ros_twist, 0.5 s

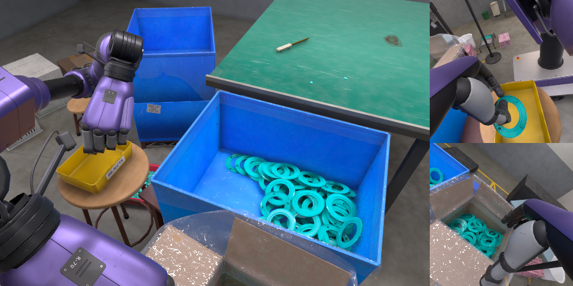R 803 92 822, 0 0 -100, 100 0 0, 168, tips 26 -19 216, 37 182 218, 7 183 219, -22 184 213, -49 181 180. L 328 499 659, -28 -7 -96, -34 94 3, 0, tips 29 -62 195, 31 -99 197, 11 -77 119, -17 -73 105, -38 -71 96. Camera 986 -12 1379, -30 65 -69, 91 41 -1

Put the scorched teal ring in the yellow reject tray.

right_twist: {linear: {x: 0.000, y: 0.000, z: 0.000}, angular: {x: 0.00, y: 0.00, z: 0.00}}
right_gripper: {position: 0.168}
right_thumb: {thumb_x: 0.000, thumb_y: 0.000, thumb_z: 0.000}
right_index: {index_x: 0.000, index_y: 0.000, index_z: 0.000}
right_middle: {middle_x: 0.000, middle_y: 0.000, middle_z: 0.000}
right_ring: {ring_x: 0.000, ring_y: 0.000, ring_z: 0.000}
right_little: {little_x: 0.000, little_y: 0.000, little_z: 0.000}
left_twist: {linear: {x: -0.012, y: -0.008, z: -0.037}, angular: {x: 0.00, y: 0.00, z: 0.00}}
left_gripper: {position: 0.000}
left_thumb: {thumb_x: 0.000, thumb_y: 0.000, thumb_z: 0.000}
left_index: {index_x: 0.000, index_y: 0.000, index_z: 0.000}
left_middle: {middle_x: 0.000, middle_y: 0.000, middle_z: 0.000}
left_ring: {ring_x: 0.000, ring_y: 0.000, ring_z: 0.000}
left_little: {little_x: 0.000, little_y: 0.000, little_z: 0.000}
